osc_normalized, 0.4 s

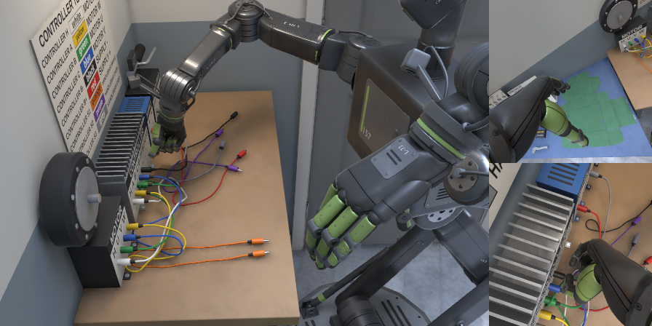R 555 -276 936, 50 36 -79, -25 -81 -53, 7, tips 17 31 107, 20 62 109, 7 46 63, -10 43 55, -22 42 50. L 330 334 1232, 0 0 -100, -100 0 0, 96, tips 15 12 123, 21 -106 124, 4 -106 125, -13 -107 122, -28 -104 102. Base. Camera 548 653 1634, -19 -76 -63, -97 26 -2

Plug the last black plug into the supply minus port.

[-0.399, -0.370, 0.279, -0.176, 0.079, -0.671, 0.67, 0.001, -0.017, -0.007, -0.005, 0.022, -0.002, 0.000, -0.008, 0.064, 0.003, -0.013, 0.035, -0.002, -0.015, 0.033, -0.002, -0.002, 0.001, 0.000, 0.000, 0.000, -1.00, 0.000, 0.000, 0.000, 0.000, 0.000, 0.000, 0.000, 0.000, 0.000, 0.000, 0.000, 0.000, 0.000, 0.000, 0.000, 0.000, 0.000, 0.000]
